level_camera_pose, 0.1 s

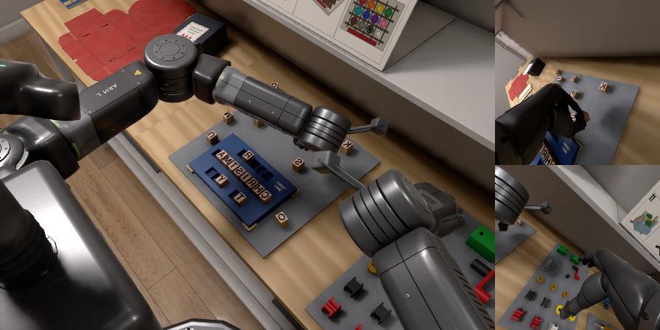R 167 581 299, 0 100 0, 78 0 63, 96, tips 15 -12 123, 21 106 124, 4 106 125, -13 107 122, -28 104 102. L 76 751 588, 0 100 0, 9 0 -100, 5, tips 15 -31 125, 16 -59 126, 7 -43 68, -10 -40 60, -21 -39 54. Base. Camera 1612, -9 79 61, 99 11 0
R542645325500600500578500563096t500500500i500500500m500500500r500500500l500500500 L519688397500600500509500400005t500500500i500500500m500500500r500500500l500500500 B500500500

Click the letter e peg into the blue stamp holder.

L515686398500600500476500403000t501491498i501509497m500500498r500499498l500499498
